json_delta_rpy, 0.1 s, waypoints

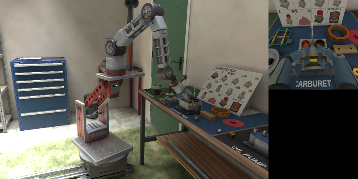R 756 208 92, 24 69 -68, 94 -33 0, 16, tips 18 -16 147, 18 16 147, -18 18 147, -18 -17 147. Base. Camera 1515 -885 473, -75 62 -25, 63 77 1

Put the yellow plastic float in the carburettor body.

{"arm": {"position": {"x": -0.2, "y": -0.1, "z": 0.1}, "rotation": {"roll": 0.3, "pitch": -0.3, "yaw": -0.6}, "grip": 0.25, "thumb": {"thumb_x": 0.0, "thumb_y": -8.4, "thumb_z": 0.0}, "index": {"index_x": 0.0, "index_y": 8.1, "index_z": 0.0}, "middle": {"middle_x": 0.0, "middle_y": -3.5, "middle_z": -4.4}, "ring": {"ring_x": 0.0, "ring_y": 2.9, "ring_z": -4.5}}, "base": {"forward": 0.2, "left": 0.1, "turn_left": 0.0}}
